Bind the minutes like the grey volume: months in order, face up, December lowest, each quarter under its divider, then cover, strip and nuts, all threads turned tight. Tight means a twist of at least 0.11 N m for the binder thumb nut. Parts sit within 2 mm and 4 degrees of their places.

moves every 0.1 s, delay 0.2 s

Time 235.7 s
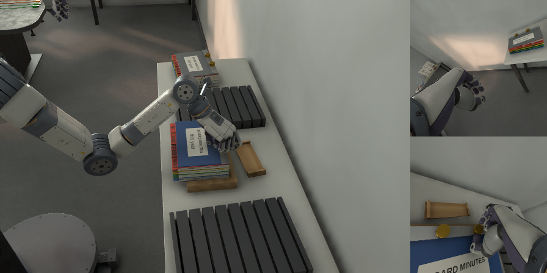C541 R510680444502600498594497466016t517525607i517568608m507544573r490540565l478539559e420677436 L362633582512599513432517429010t515465624i521441626m504440625r488440621l472438609e267629567

R501499500501440500500
R501500500501440501500
R501500501501441501500t500505500i500495500m500500501
R501500500502450501500
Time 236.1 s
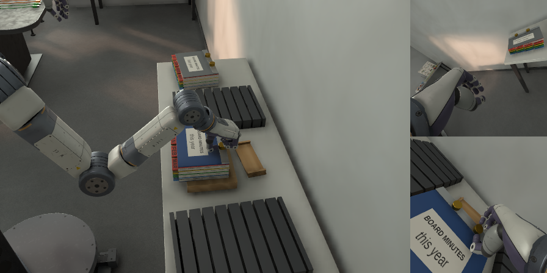C541 R511680445503600500583497556016t517525607i517568608m507544574r490540566l478539559e425677415 L362633582512598513432517429010t515465624i521441626m504440625r488440621l472438609e267629567

R501499500502462501500
R501499500501479500500t500500499i500499500
R500500500501492500500t500502498i501496498m500500499r500500499
Rt500505497i501492496m500500497r500500497l501500497
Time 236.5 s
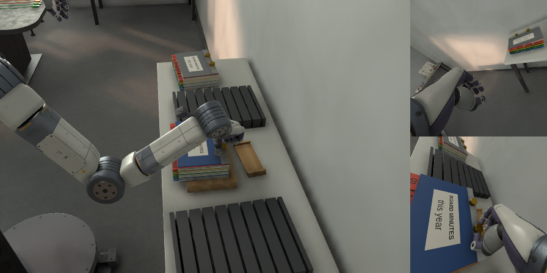C541 R511680445501600503544497590011t517529607i517565608m507544574r490540566l478539559e433672407 L362633582512599513432517429010t515465624i521441626m504440625r488440621l472438609e267629567

Rt500504498i501494497
Rt501504499i501494498m500500497r500500497
R500500499500506500500m500500497r500500497l501501497
R500500499500517500500m500500497
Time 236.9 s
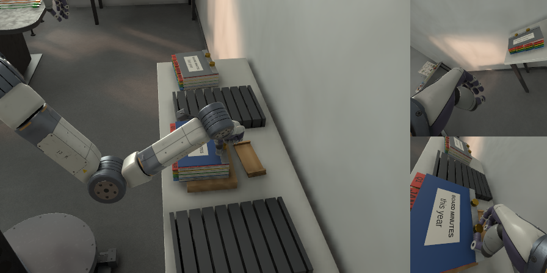C541 R511680445501600504541496591010t517529606i518564607m507544572r490540563l479539557e434671406 L362633582512599513432517429010t515465624i521441626m504440625r488440621l472438609e267629567

R499500499499531500500m500500497r500500497e481514512
R499500498499544500500t500505498i501493497m500500497r500500497l500500498
R499500498500553500500t501506498i502492497m500500497l500500498
R498500499500555500500t501507497i502491496m500500497r500501498e476514533
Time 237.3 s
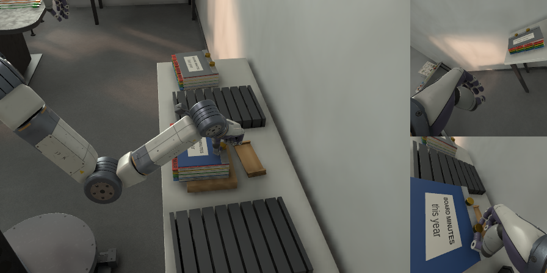C541 R511680444502600502572497569009t517530606i518563607m507544568r490540559l479540554e427675411 L363633582512599513432517429010t515465624i521441626m504440625r488440621l472438609e267629567

R498500499500556499500t501508497m500500497l500501499
R498500500499556500500t501509496i501489495r499501499l500501499e489503532
R499500500499557500500t501510496m500501498r499501499
R500500500499556499500l500501499
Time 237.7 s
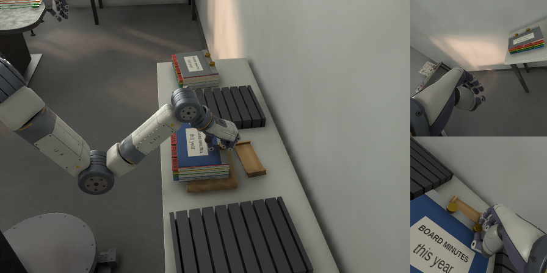C541 R510680444503600501599497511008t517530606i518563607m507544564r491541558l479540552e421679421 L362633582512599513432517429010t515465624i521441626m504440625r488440621l472438609e267629567

R500500500499556499500r500501499
R500500500499557500500
R500500500499556500500
R501500500499557500500t502510495r500501499
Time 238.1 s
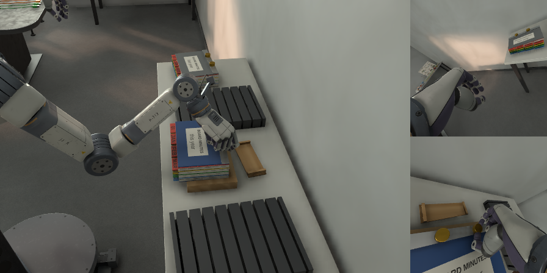C541 R509680444502600499579497439009t517530606i518562608m507545563r490542557l478542551e421677436 L362633582512598513432517429010t515465624i521441626m504440625r488440621l472438609e267629567

R501500500499547500500t501505498i501495498r500501500
R501500499499532500500t501500500i500499500r500499500
R502500499499516500500t500498500i500502500r500499500
R502500498500507500500t500496500i499504500
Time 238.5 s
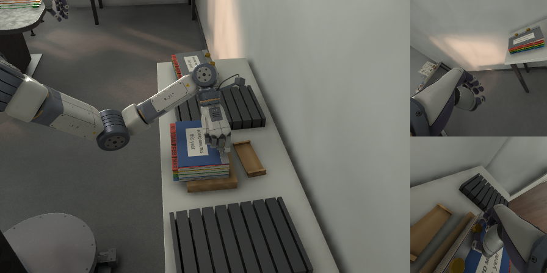C541 R509680445501600497522497403009t516530607i518563608m507545563r490542556l478542551e428666451 L362633582512599513432517429010t515465624i521441626m504440625r488440621l472438609e267629567

Rt500495500i499504500
hold
Rt501498500
R500500500500498500500
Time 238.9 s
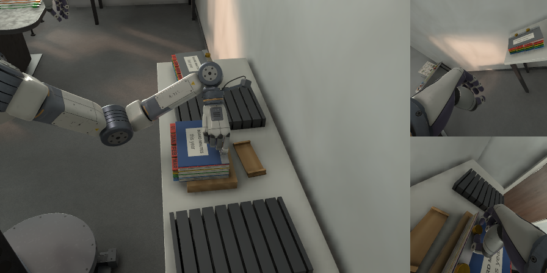C541 R509680444501600497513497401016t515525607i517566608m507545563r490541556l478542551e430663453 L362633582512598513432517429010t515465624i521441626m504440625r488440621l472438609e267629567

R500500500500488500500
R501500500500476500500
R501500499500462500500t500501500i500501500m500499503r500499502l500499501e484525476
R502500499500451500500m500499507r500499504l501497503
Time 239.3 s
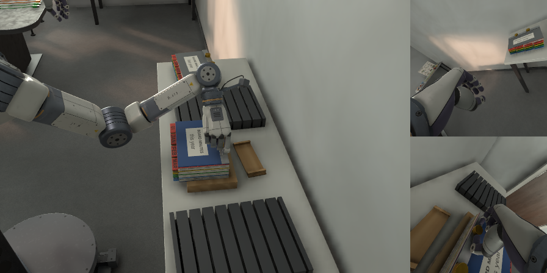C541 R509680444501600497523497403017t516524607i517567608m507545563r490541556l478542551e429664452 L363633582512599513432517429010t515465624i521441626m504440625r488440621l472438609e267629567

R502500499500445500500m500498507r500499507l500498505
R501500499500445500500t501501499m500500506e487522457
R501500499500445500500l500500503e496517443
R501500500501444500500
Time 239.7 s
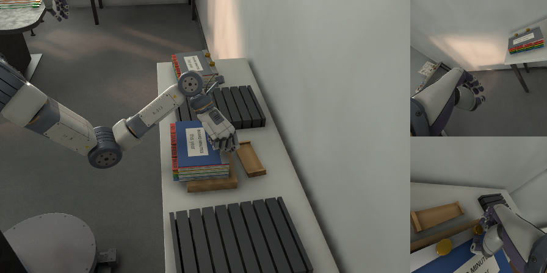C541 R510680444502600498584497446016t516525607i517568608m507543570r490540562l478539555e421676437 L362633582512599513432517429010t515465624i521441626m504440625r488440621l472438609e267629567

R502500500501444500500m500500501r500500501l501500502
R502500500501444500500m500500502r500500502
R501500500501445500500l500500502
R501500500501445501500
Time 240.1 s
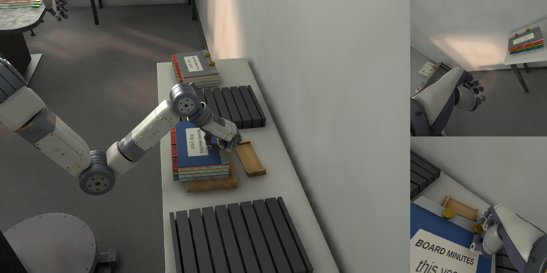C541 R510680444503600499599497510016t517525606i517568608m507544572r490540564l479539557e421679420 L362633582512598513432517429010t515465624i521441626m504440625r488440621l472438609e267629567

R501500500501445501500r500500501l500500501
R501500500502447501500t500505501i500495500m499500501
R501500501502455501500
R501499501501465500500t500504500i501495499m500500501l500500501
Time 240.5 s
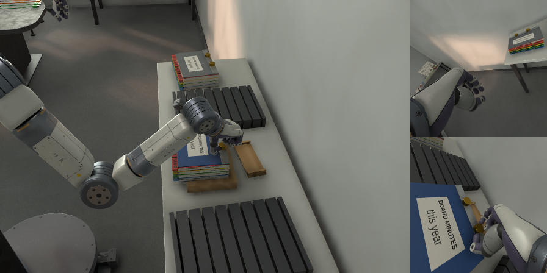C541 R511680444502600501565498576016t517525606i517568608m507544573r490540566l478539559e428675405 L362633582512598513432517429010t515465624i521441626m504440625r488440621l472438609e267629567

R501499500501480500500t500501500i500500499
Rt500505497i501492496m500500499r500500499l500500499
Rt501514493i503484492m500500497r500500497l501500497
Rt502517491i504481490
